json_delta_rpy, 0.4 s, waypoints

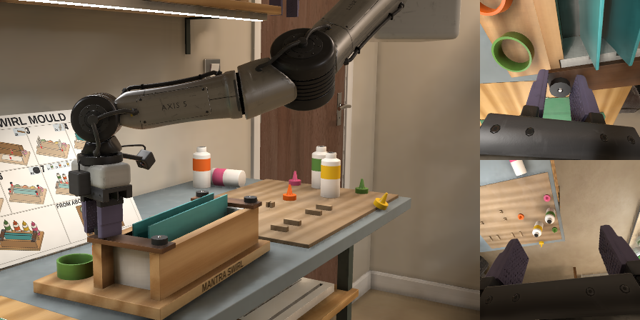R 250 -500 516, 0 0 -100, -49 -87 0, 94. L 561 513 121, 0 0 -100, -71 70 0, 31. Base. Camera 307 1485 388, 4 -99 -16, -100 -4 0

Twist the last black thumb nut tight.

{"left": {"position": {"x": -0.1, "y": 0.3, "z": 0.4}, "rotation": {"roll": 0.5, "pitch": 0.0, "yaw": 5.7}, "grip": 0.41}, "base": {"forward": -0.1, "left": -0.2, "turn_left": 0.0}}
